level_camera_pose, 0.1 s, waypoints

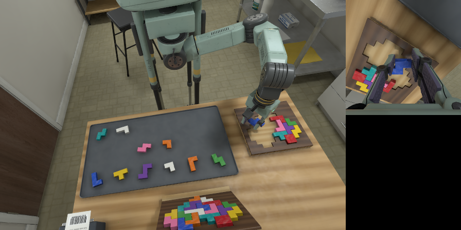R 247 628 366, -1 100 0, -63 0 78, 34. Base. Camera 704, -8 83 55, 100 10 0
R562657341499600500437500578034 B500500500

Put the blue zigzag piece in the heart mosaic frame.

R576659346500600500475500597026
